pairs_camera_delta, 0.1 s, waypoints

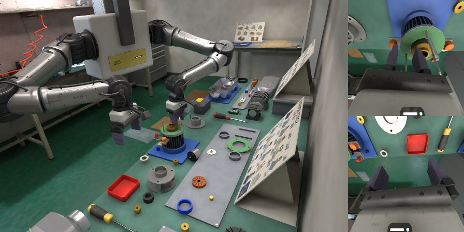R -163 63 801, 8 89 45, -39 45 -81, 94. L 16 14 1067, 5 87 50, -64 41 -65, 36. Base. Camera 637, -8 -89 -45

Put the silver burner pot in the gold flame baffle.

R: position x=+0 y=+0 z=+1 | L: position x=-3 y=-36 z=-17 rotation rx=-0.4 ry=+0.1 rz=-0.2 | base forward=+0 left=+0 turn_left=+0.0
